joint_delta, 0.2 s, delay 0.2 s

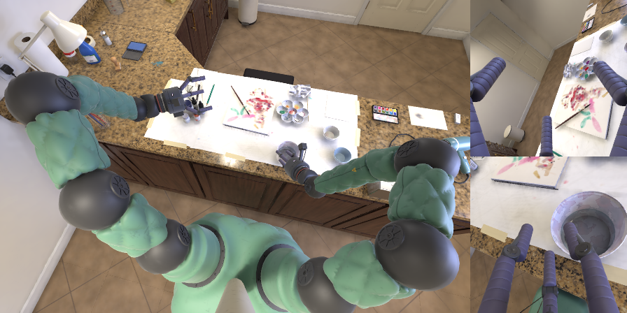R joints 16 26 51 103 145 47 -33, 493 -90 107, 68 46 -57, 63 -76 14, 42. L joints 35 17 26 99 79 73 9, 541 234 371, 56 -82 -7, -79 -51 -32, 102. Torso joints 442. Camera 35 15 980, 42 10 -90, 23 -97 0

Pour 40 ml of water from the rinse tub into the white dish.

R495584504417508504496495
